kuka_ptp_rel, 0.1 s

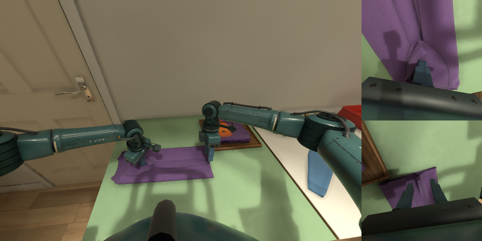R joints 74 33 -90 83 91 -91 -40, 449 -165 852, -30 1 -95, -95 0 30, 40. L joints 76 31 -101 90 -103 72 -59, 465 131 805, 0 1 -100, -85 52 1, 0. Torso joints 406. Base. Head -6 40. Camera 114 -8 1343, 76 -7 -65, -10 -100 0

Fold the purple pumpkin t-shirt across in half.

R: PTP_REL {A1 0.30, A2 0.43, A3 -0.01, A4 1.31, A5 -0.79, A6 0.30, A7 0.88}
L: PTP_REL {A1 -0.01, A2 -0.89, A3 0.18, A4 -1.29, A5 0.29, A6 0.08, A7 -0.46}
